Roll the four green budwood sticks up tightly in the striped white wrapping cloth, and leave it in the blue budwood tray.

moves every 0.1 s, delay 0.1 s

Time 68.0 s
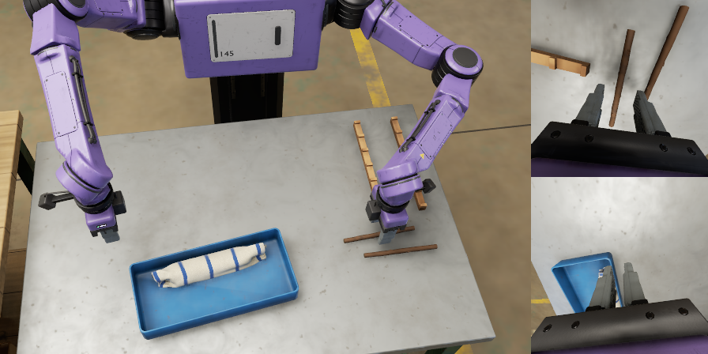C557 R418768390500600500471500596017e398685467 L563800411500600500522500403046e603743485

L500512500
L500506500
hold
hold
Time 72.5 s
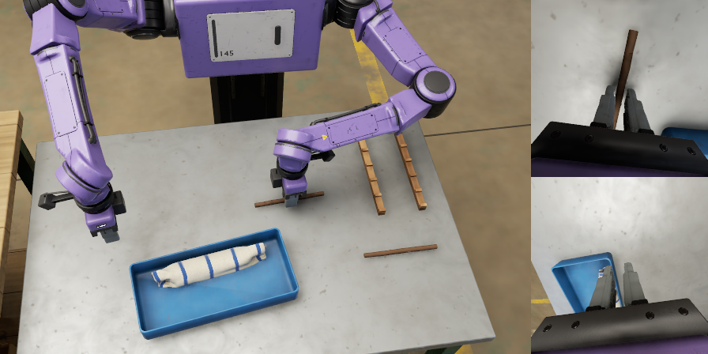C557 R418768390500600500471500596017e398685467 L511804434500600500522500403019e587746470

L500469500e501484498
L500464501e499481497
L500466500e501479498
L500472500e500482498
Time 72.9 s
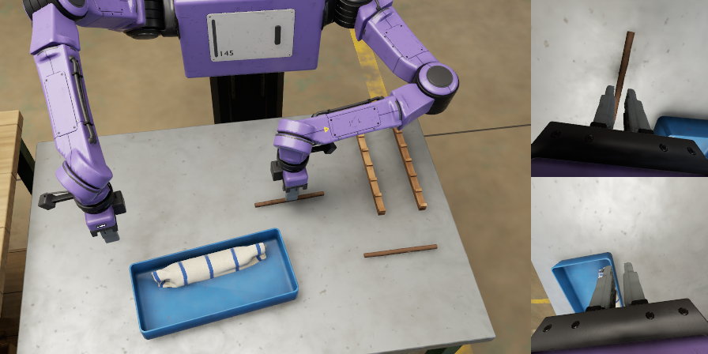C557 R418768390500600500471500596017e398685467 L511795434500600500523500403019e588741470

L500481500e500489499
hold
hold
hold
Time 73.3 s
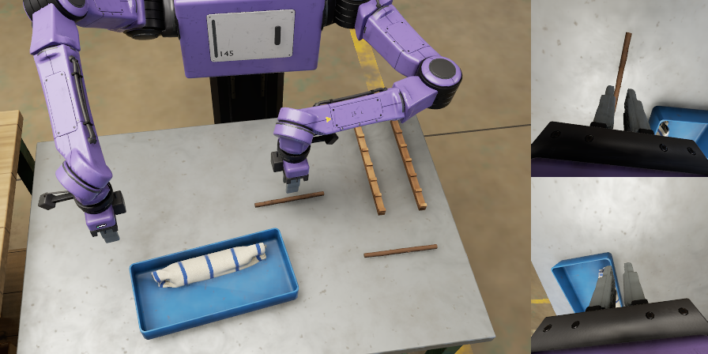C557 R418768390500600500471500596017e398685467 L511788434500600500522500403019e588737469

hold
R500500500500500500540 L504494501500500500540
R500500500500500500540 L510487501500500500540
R500500500500500500540 L518475502500500500540
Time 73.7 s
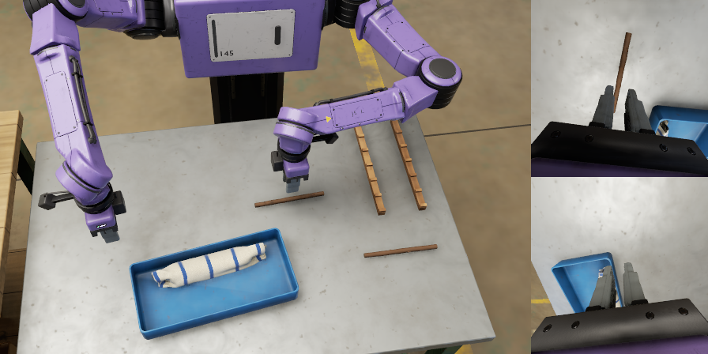C557 R418768390500600500471500596021e398685467 L511787434500600500522500403035e588737469

R500500500500500500540 L525467503500500500535e519482514
R500500501500500500537 L530460503e520481516
L530460503
L526465503
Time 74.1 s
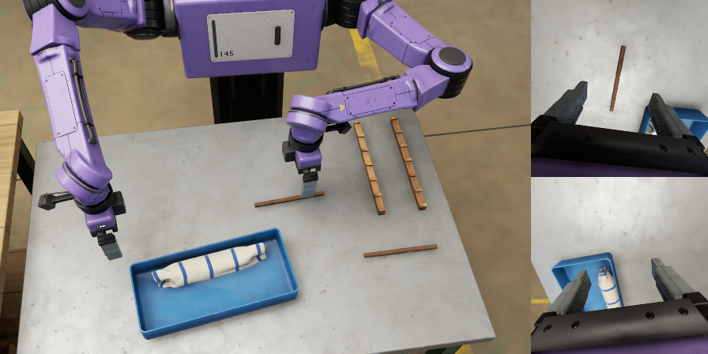C557 R418768390500600500471500596094e398685467 L518778435499600500522500403094e593731473

R500500500 L520474502
L512484501
hold
hold
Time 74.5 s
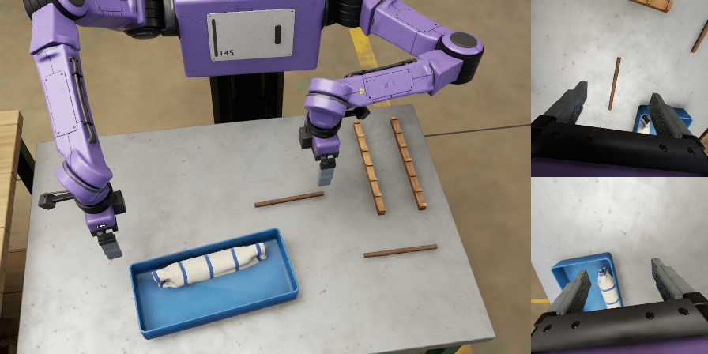C557 R418768391500600500471500596094e398685467 L526768436499600500522500403094e598726478

hold
hold
hold
hold
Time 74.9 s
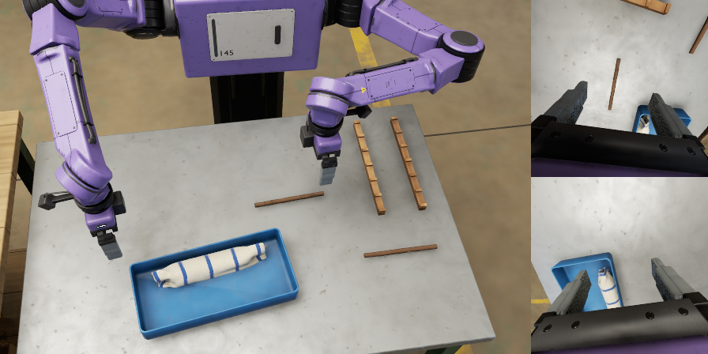C557 R418768391500600500471500596094e398685467 L526768436500600500522500403094e598726478

hold
hold
hold
hold
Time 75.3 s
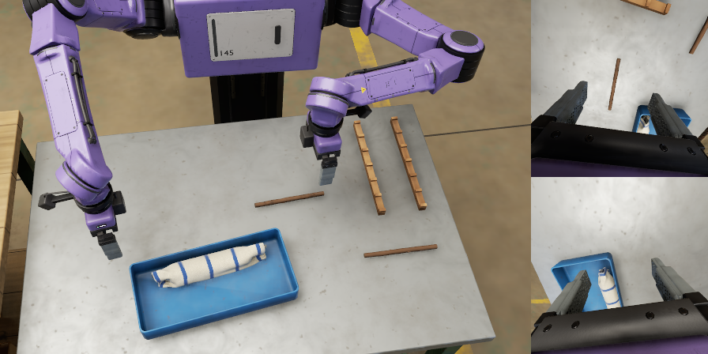C557 R418768391500600500471500596094e398685467 L526768436500600500523500403094e598726478

done
